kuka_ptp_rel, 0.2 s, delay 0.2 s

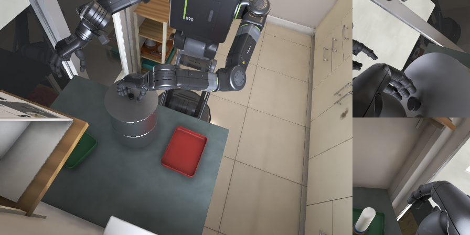R joints 55 51 -32 113 24 -102 65, 527 -363 373, 31 -8 -95, 74 -60 29, 66, tips 15 6 124, 24 87 126, 6 87 125, -10 40 66, -22 39 60. L joints 71 0 -51 67 82 -80 -61, 503 -131 311, 23 -19 -95, 37 92 -9, 38, tips 15 -20 125, 21 -73 125, 4 -74 125, -12 -74 122, -27 -76 109. Torso joints 387. Base. Camera 925 129 1028, -48 -8 -87, -33 94 9

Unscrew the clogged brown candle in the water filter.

R: PTP_REL {A1 0.00, A2 0.02, A3 0.01, A4 0.07, A5 0.01, A6 -0.05, A7 0.02}
R: GRIP(66.1)
L: PTP_REL {A1 -0.02, A2 0.04, A3 0.00, A4 0.11, A5 -0.01, A6 -0.01, A7 0.06}
L: GRIP(21.5)
L: SET_thumb({thumb_x 0.5, thumb_y 1.5, thumb_z -0.9})
L: SET_index({index_x 0.0, index_y -2.2, index_z -0.3})
L: SET_middle({middle_x 0.0, middle_y -2.9, middle_z -0.3})
